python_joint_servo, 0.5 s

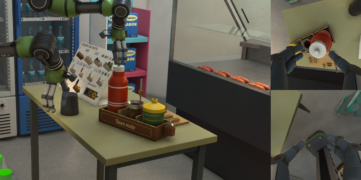R joints 18 -6 107 39 -88 108, 445 -266 192, 0 0 -100, -54 -84 0, 56, tips 0 -37 146, 12 36 147, -12 35 147. L joints -15 45 49 -25 -106 -67, 694 73 283, 5 -22 -97, -21 95 -23, 64, tips 0 41 146, 12 -40 147, -12 -40 147. Torso joints 827. Base. Camera 521 -1691 666, 14 95 -28, 99 -13 5
right.servo_j([0.313, -0.110, 1.861, 0.673, -1.544, 1.879])
right.gripper.move(0.056)
right.move_thumb(0.000, -0.037, 0.146)
right.move_index(0.012, 0.036, 0.147)
right.move_middle(-0.012, 0.035, 0.147)
left.servo_j([-0.262, 0.785, 0.860, -0.431, -1.843, -1.167])
left.gripper.move(0.064)
left.move_thumb(0.000, 0.041, 0.146)
left.move_index(0.012, -0.040, 0.147)
left.move_middle(-0.012, -0.040, 0.147)
torso.move(0.827)
base.move(0.000, 0.000, 0.000)

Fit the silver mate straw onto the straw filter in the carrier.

left.servo_j([-0.262, 0.786, 0.912, -0.437, -1.893, -1.191])
left.move_index(0.012, -0.039, 0.147)
